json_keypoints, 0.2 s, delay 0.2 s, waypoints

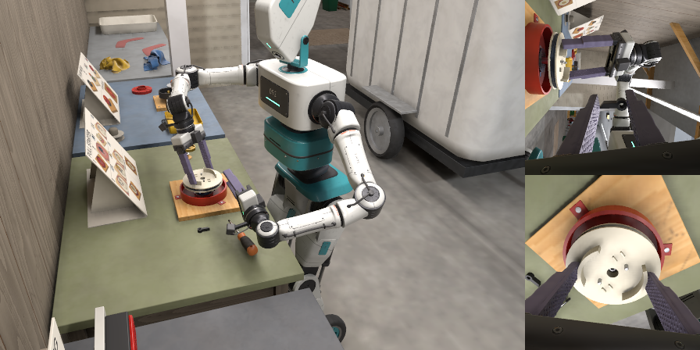R 427 -14 957, -17 23 -96, -81 -59 0, 97. L 405 190 1038, 0 -98 18, 26 17 95, 39. Base. Camera 873 1316 1745, -40 -77 -50, -89 46 0
{"right": {"points": [447.3, -42.0, 1071.8, 474.5, 20.5, 957.0, 379.9, -48.2, 956.8]}, "left": {"points": [404.5, 308.1, 1016.6, 412.4, 195.1, 1065.9, 397.0, 185.0, 1009.9]}, "base": [0.0, 0.0, 0.000]}

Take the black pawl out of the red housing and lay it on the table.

{"right": {"points": [445.9, -40.4, 1062.4, 469.8, 17.8, 947.2, 383.8, -44.7, 946.8]}, "left": {"points": [404.9, 308.0, 1017.2, 411.1, 193.8, 1060.7, 398.6, 185.9, 1015.2]}}
